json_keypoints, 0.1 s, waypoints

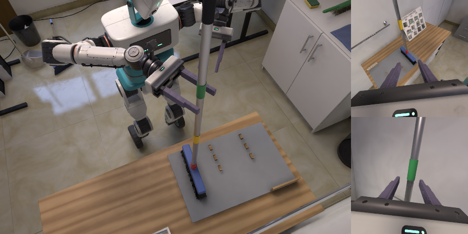R 660 -53 691, 92 39 0, 39 -92 0, 69. L 414 135 472, 50 -50 -71, -71 -71 0, 60. Base. Camera 993 -302 1309, -45 21 -87, 47 88 -3
{"right": {"points": [550.2, -100.4, 691.8, 642.9, -12.3, 691.0, 678.0, -93.7, 691.3]}, "left": {"points": [354.5, 195.1, 556.7, 386.0, 106.4, 472.1, 442.7, 162.9, 471.8]}, "base": [0.0, 0.0, 0.000]}

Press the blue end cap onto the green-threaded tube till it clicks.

{"right": {"points": [550.6, -100.0, 692.6, 643.1, -11.3, 691.3, 678.7, -94.0, 691.7]}, "left": {"points": [353.2, 194.4, 556.3, 386.3, 106.0, 472.0, 442.3, 163.4, 471.9]}, "base": [0.0, 0.0, 0.001]}
